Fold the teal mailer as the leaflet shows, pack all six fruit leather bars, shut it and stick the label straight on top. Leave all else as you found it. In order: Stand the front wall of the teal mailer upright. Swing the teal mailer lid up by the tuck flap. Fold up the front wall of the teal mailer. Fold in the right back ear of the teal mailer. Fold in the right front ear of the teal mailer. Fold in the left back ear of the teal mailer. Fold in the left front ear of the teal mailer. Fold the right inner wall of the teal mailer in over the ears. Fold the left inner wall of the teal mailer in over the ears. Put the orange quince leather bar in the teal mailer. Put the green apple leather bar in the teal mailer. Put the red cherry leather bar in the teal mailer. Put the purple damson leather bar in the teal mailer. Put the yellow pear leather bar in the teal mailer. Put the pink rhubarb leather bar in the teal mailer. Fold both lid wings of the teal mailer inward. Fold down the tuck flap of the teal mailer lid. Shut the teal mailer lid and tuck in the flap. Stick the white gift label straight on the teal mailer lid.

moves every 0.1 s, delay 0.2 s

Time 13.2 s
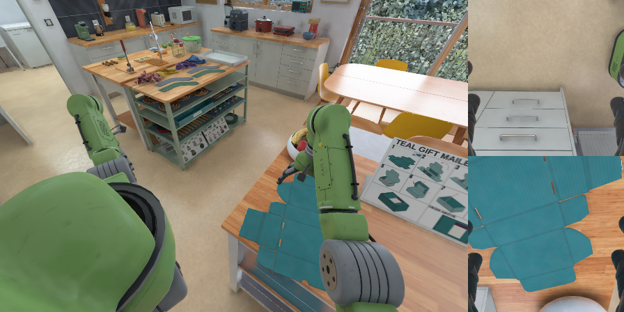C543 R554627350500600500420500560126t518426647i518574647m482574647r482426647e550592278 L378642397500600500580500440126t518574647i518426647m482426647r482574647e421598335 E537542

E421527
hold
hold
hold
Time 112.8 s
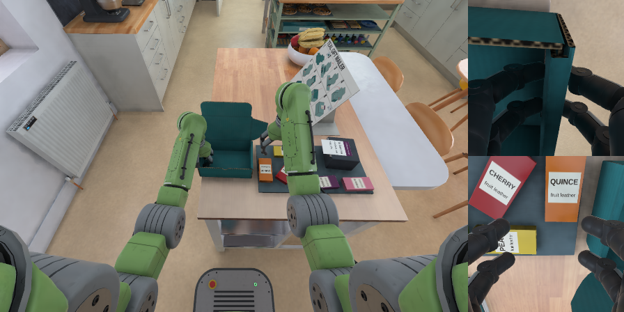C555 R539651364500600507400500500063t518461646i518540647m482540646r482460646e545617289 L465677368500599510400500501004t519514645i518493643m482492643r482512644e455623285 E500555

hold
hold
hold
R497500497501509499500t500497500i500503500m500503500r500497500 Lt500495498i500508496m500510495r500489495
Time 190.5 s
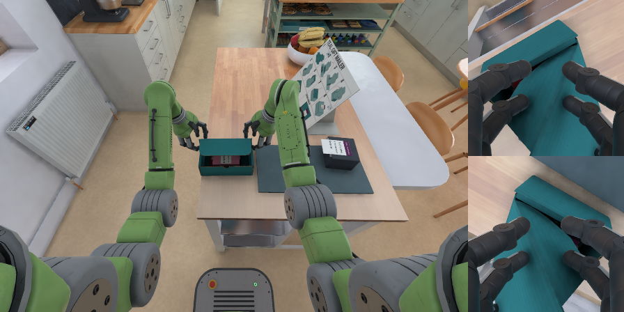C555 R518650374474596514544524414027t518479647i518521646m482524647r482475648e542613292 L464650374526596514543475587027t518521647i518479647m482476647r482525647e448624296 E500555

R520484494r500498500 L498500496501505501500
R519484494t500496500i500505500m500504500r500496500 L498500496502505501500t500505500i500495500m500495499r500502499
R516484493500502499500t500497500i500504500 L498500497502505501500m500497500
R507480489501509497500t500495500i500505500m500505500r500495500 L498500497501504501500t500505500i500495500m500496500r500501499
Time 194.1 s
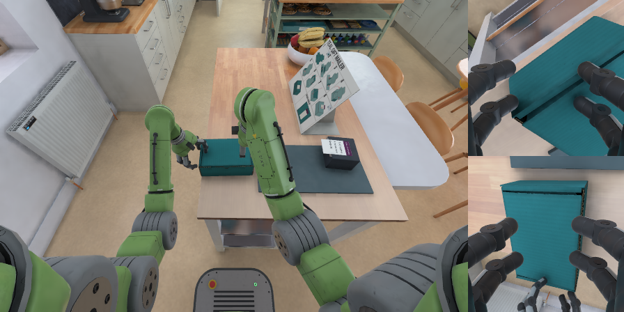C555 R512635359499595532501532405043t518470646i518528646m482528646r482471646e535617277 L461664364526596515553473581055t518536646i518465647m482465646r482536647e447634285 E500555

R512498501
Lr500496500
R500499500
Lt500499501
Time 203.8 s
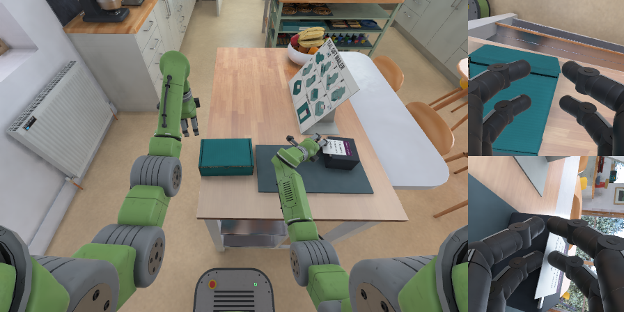C555 R589662379574534557528406521001t518492647i518509647m482509647r482491647e546636266 L458641381500600500481500598027t519521646i518478647m482478647r482522647e453604308 E500555

R503482499t500502498i500495497m500495497r500505497
R502479499t500504499i500494498m500494498r500506498
R499475499t500504499i500495498
R497469499
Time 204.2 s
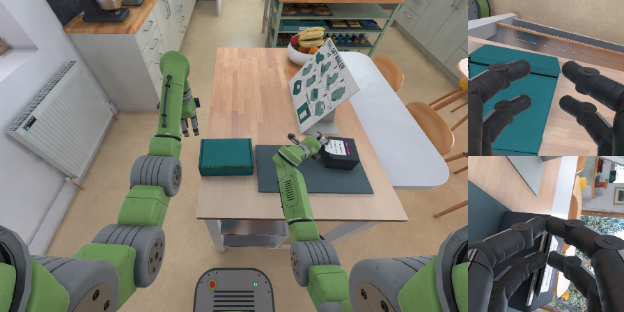C555 R590658379574534558528406521000t518494646i518506646m482507646r482493646e546635265 L458641381500600500481500598027t519521646i518478647m482478647r482522647e453604308 E500555

R495469499r500505498
R495470499
R497478499
Rt500503498
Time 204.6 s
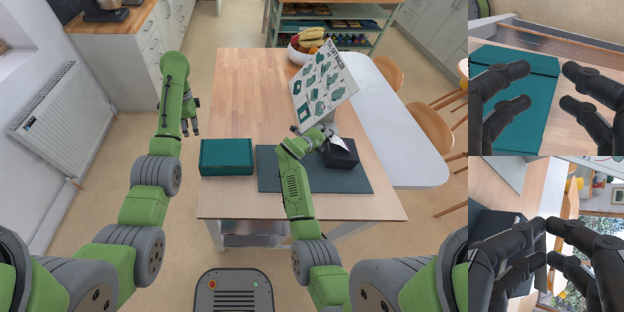C555 R589646379574535558528406521000t518494647i518506647m482507647r482493646e546633266 L458641381500600500481500598027t519521646i518478647m482478647r482522647e453604308 E500555

R500498499
Ri500495498
hold
hold
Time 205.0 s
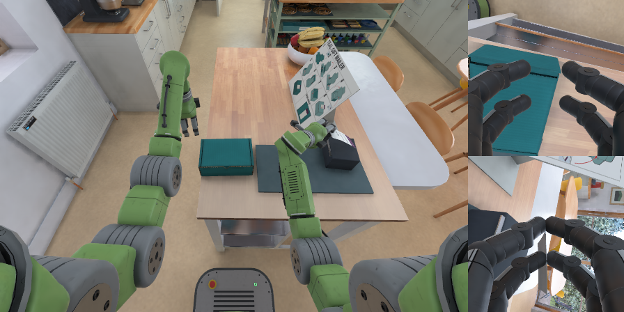C555 R588641379574535557528406521000t518494646i518506647m482507647r482493646e546632267 L458641381500600500481500598027t519521646i518478647m482478647r482522647e453604308 E500555

hold
R485498495501492501500t500503499i500496498
R468497491501484502500
R454497486501477503500
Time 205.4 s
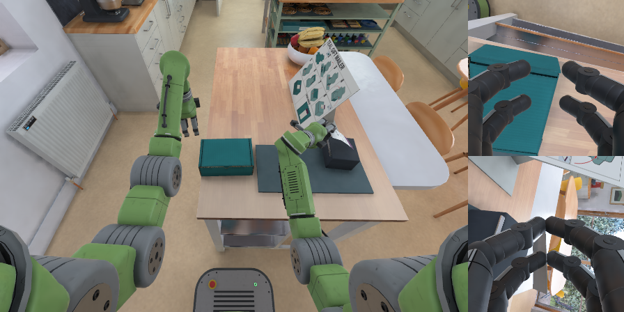C555 R588641379574534557528406521000t518494646i518506647m482507647r482493646e546632267 L458641381500600500481500598027t519521646i518478647m482478647r482522647e453604308 E500555

R444496484502471504500
R440496483502469504500
R440495484502469504500
R440496485502468505500
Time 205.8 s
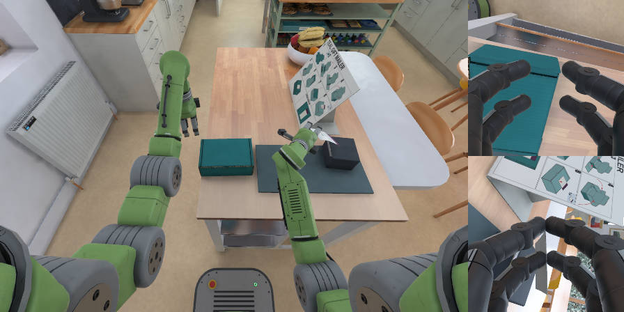C555 R569640375551536578524407528000t518494647i518506647m482507647r482493646e547633251 L458641381500600500481500598027t519521646i518478647m482478647r482522647e453604308 E500555

R440496486502468505500t500502498
R440496485502468504500
R441496485502469504500
R441496485502469505500
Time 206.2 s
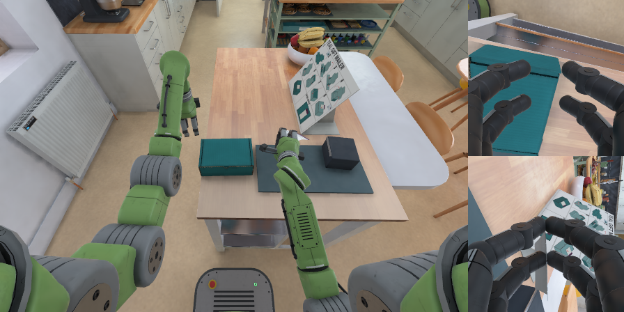C555 R542639369509536593516408535000t518494646i518506647m482507647r482493646e549631237 L458641382500600500481500598027t519521646i518478647m482478647r482522647e453604309 E500555

R441495486502468505500
R441496487501468505500
R441497488501469505500
R447498489501472505500
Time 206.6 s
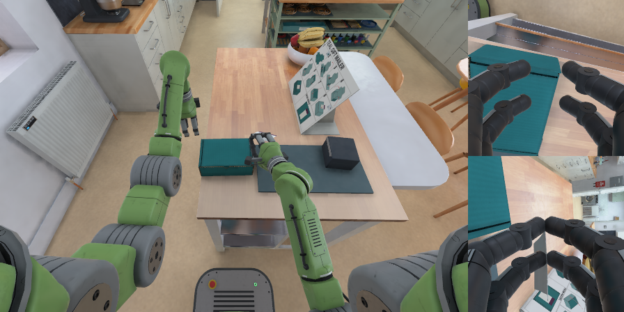C555 R519637364472534590507407537000t518493646i518506646m482507647r482493646e549630234 L458641382500600500481500598027t519521646i518478647m482478647r482522647e453604309 E500555

R456502490499476504500
R472513493494484503500
R486523497489491501500
R495524499487496500500i500497498
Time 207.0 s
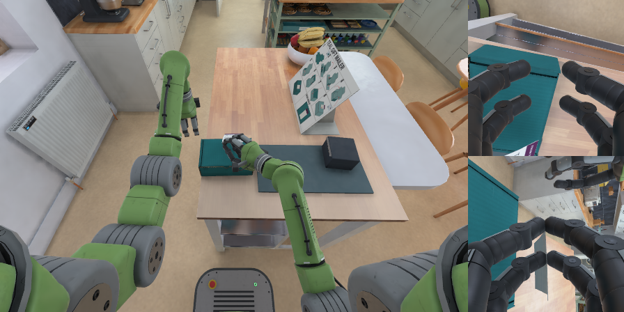C555 R495637359436530571497407537000t518493646i518506646m482507647r482493646e548633241 L458641382500600500481500598027t519521646i518478647m482478647r482522647e453604309 E500555

R499520500488499500500
R500517500488500500500
R500514500488500500500
R500508500
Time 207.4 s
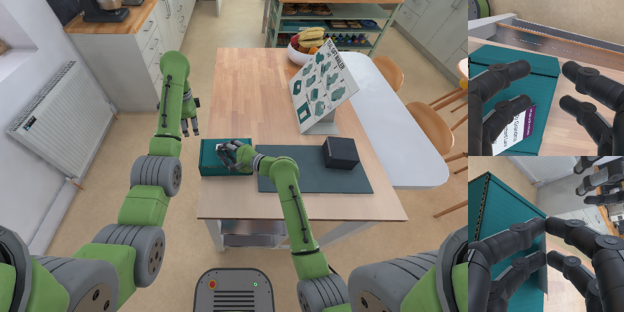C555 R489647358428539558494415552000t518493646i518506646m482507647r482493646e547633247 L458641381500600500481500598027t519521646i518478647m482478647r482522647e453604309 E500555

R501502500498500499500
hold
R500499498
hold
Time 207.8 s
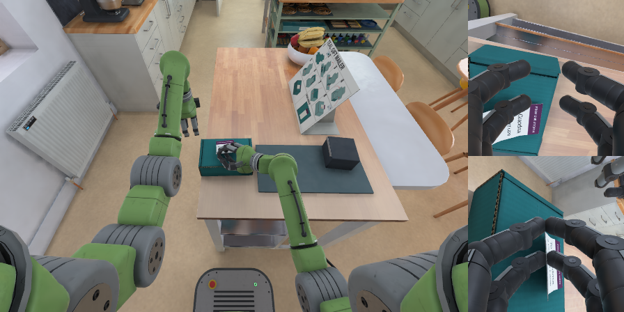C555 R489651359428546553494421561000t518493646i518506646m482507647r482493646e547632250 L458641381500600500481500598027t519521646i518478647m482478647r482522647e453604308 E500555

hold
hold
R498500499500503500500
R497499498500507500500
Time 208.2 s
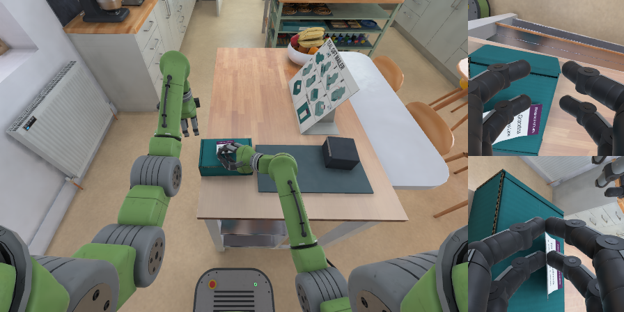C555 R489651358429546553494421561000t518493646i518506646m482507647r482493646e547632250 L458641381500600500481500598027t519521646i518478647m482478647r482522647e453604309 E500555

hold
hold
hold
hold
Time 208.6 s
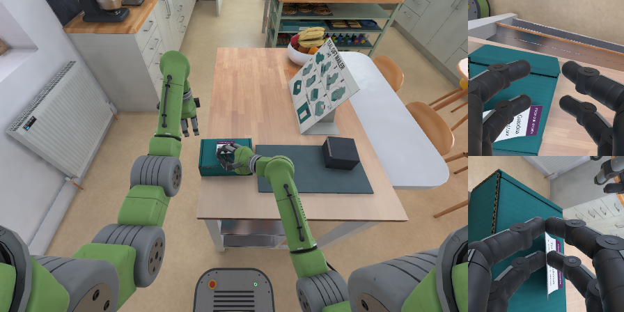C555 R488651358432546557498421561000t518493646i518506646m482507647r482493646e547632247 L458641381500600500481500598027t519521646i518478647m482478647r482522647e453604309 E500555

R500504499497500500500e500501501 L508503499499486498500t500498500i500502500m500502500r500498500e501494499
R500508498493500500500 L516506498499472495500t500495499i500508498m500508498r500492498
R500510498492500500500 L520508497499465494500t500498500i500502500m500503500r500498500
R500510498493499500500 L520508496498464494500t500497500i500505499m500505499r500495499
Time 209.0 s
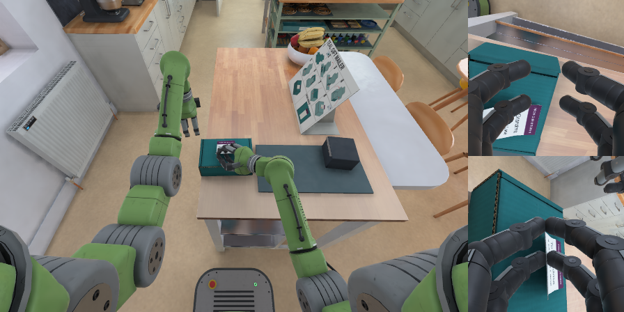C555 R488652358432547556498422562000t518493646i518506646m482507647r482493646e547632248 L459642381501600500474501596027t519521646i518479647m482478647r482522647e453604308 E500555

R500505498495499500500 L520507496498464494500t500489496i500515494m500515494r500485494
L520507497499464494500t500496500i500504500m500504500r500496500
L520508497499464494500t500497501i500502502m500502502r500499502
R500500499 L520508497498465493500t500501503i500498504m500498504r500502504
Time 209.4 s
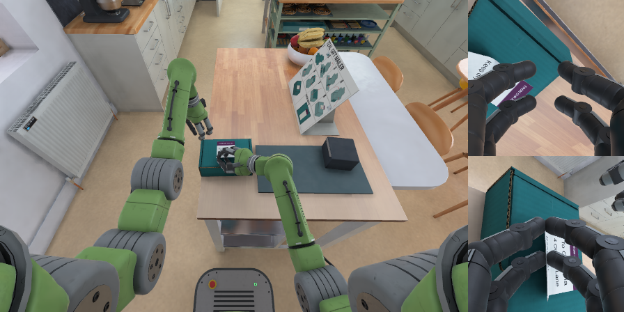C555 R488657358431552551497429570000t518493646i518506646m482507647r482493646e546632250 L468646380510600500429507570014t519515646i518486645m482486645r482514645e454603306 E500555

L520508496498464493500t500498501i500501501m500501501r500499501
L520509496499465494500t500495498i500508497m500508497r500492497
R500500500 L519510496499470495500t500486493i500521490m500521490r500480490
R500501501 L518512495499475496500t500496500i500504500m500504500r500496500
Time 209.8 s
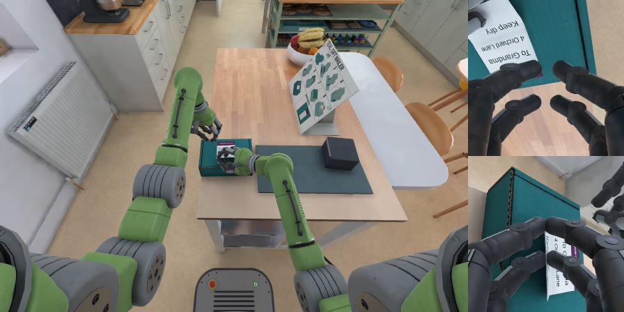C555 R488657358431552551497429570000t518493646i518506646m482507647r482493646e546632251 L477649380518598505404516523007t519512647i518489647m482488647r482512647e456605302 E500555

L515517493499485497500r500500502
L511519492500494498500i500500502m500501502r500499502
L506518494t500496501i500502501r500497501
L502515496t500490495i500515493m500515493r500485493
